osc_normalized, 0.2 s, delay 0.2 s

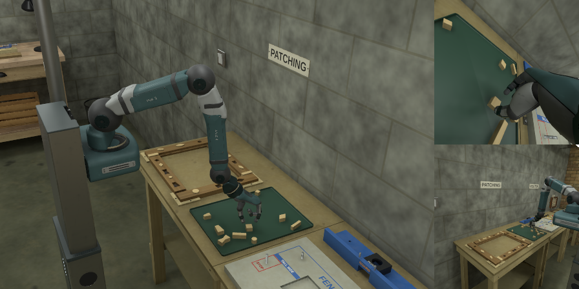R 501 -229 52, -3 -8 -100, 93 -37 0, 20, tips 15 23 125, 15 71 125, 6 44 74. Base. Camera -255 -1377 1073, 42 78 -46, 88 -47 0

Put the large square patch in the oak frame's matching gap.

[0.002, 0.001, -0.049, 0.000, 0.000, 0.000, 0.58, 0.000, 0.000, 0.000, 0.000, 0.000, 0.000, 0.000, 0.000, 0.000, 0.000, 0.000, 0.000]
